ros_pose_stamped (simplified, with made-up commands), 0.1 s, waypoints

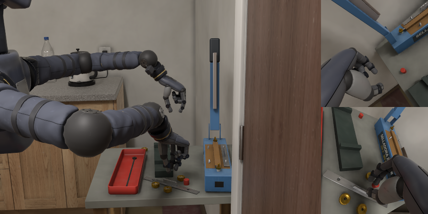R 544 -79 61, 2 1 -100, 71 70 2, 11, tips 15 34 125, 24 60 125, 6 60 125, -10 40 66, -21 40 59. L 621 274 152, 0 0 -100, -97 24 0, 12, tips 15 -28 124, 16 -66 125, 6 -44 74, -10 -40 66, -21 -39 60. Base. Camera 375 -1163 525, 13 96 -24, 99 -14 -2
right_pose: {position: {x: 0.5443, y: -0.0789, z: 0.0607}, orientation: {x: 0.384, y: 0.923, z: 0.009, w: 0.007}}
right_gripper: {position: 0.0108}
right_thumb: {thumb_x: 0.0152, thumb_y: 0.0339, thumb_z: 0.1246}
right_index: {index_x: 0.0235, index_y: 0.0596, index_z: 0.1253}
right_middle: {middle_x: 0.0064, middle_y: 0.0598, middle_z: 0.1252}
right_ring: {ring_x: -0.0103, ring_y: 0.0404, ring_z: 0.0659}
right_little: {little_x: -0.0214, little_y: 0.0395, little_z: 0.0590}
left_pose: {position: {x: 0.6210, y: 0.2743, z: 0.1520}, orientation: {x: 0.616, y: -0.788, z: 0.000, w: 0.001}}
left_gripper: {position: 0.0121}
left_thumb: {thumb_x: 0.0155, thumb_y: -0.0280, thumb_z: 0.1240}
left_index: {index_x: 0.0155, index_y: -0.0664, index_z: 0.1253}
left_middle: {middle_x: 0.0062, middle_y: -0.0437, middle_z: 0.0740}
left_ring: {ring_x: -0.0096, ring_y: -0.0401, ring_z: 0.0658}
left_little: {little_x: -0.0214, little_y: -0.0390, little_z: 0.0596}
base: {forward: 0.0000, left: 0.0000, turn_left: 0.000}

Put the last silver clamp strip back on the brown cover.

right_pose: {position: {x: 0.5410, y: -0.0801, z: 0.0506}, orientation: {x: 0.370, y: 0.929, z: 0.007, w: 0.004}}
right_gripper: {position: 0.0105}
right_thumb: {thumb_x: 0.0151, thumb_y: 0.0346, thumb_z: 0.1241}
right_index: {index_x: 0.0235, index_y: 0.0590, index_z: 0.1253}
right_middle: {middle_x: 0.0064, middle_y: 0.0593, middle_z: 0.1247}
right_ring: {ring_x: -0.0103, ring_y: 0.0404, ring_z: 0.0662}
right_little: {little_x: -0.0214, little_y: 0.0397, little_z: 0.0587}
left_pose: {position: {x: 0.6224, y: 0.2748, z: 0.1511}, orientation: {x: 0.618, y: -0.786, z: -0.002, w: -0.001}}
left_gripper: {position: 0.0116}
left_thumb: {thumb_x: 0.0155, thumb_y: -0.0286, thumb_z: 0.1241}
left_index: {index_x: 0.0154, index_y: -0.0662, index_z: 0.1253}
left_middle: {middle_x: 0.0066, middle_y: -0.0437, middle_z: 0.0735}
left_ring: {ring_x: -0.0096, ring_y: -0.0401, ring_z: 0.0659}
left_little: {little_x: -0.0212, little_y: -0.0390, little_z: 0.0597}
base: {forward: -0.0001, left: 0.0000, turn_left: 0.000}
